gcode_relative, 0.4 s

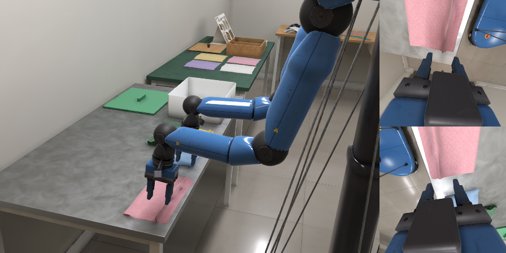R 491 -141 892, 9 0 -100, 100 -2 9, 50. L 497 142 892, 9 0 -100, -100 2 -9, 51. Base. Camera 117 1211 1612, 24 -89 -38, -96 -28 4

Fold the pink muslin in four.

T2 G91 G1 X0.0 Y0.0 Z0.0 A-0.1 B0.1 C0.0 S50.8
M100 (base) 3.7 -11.0 1.3
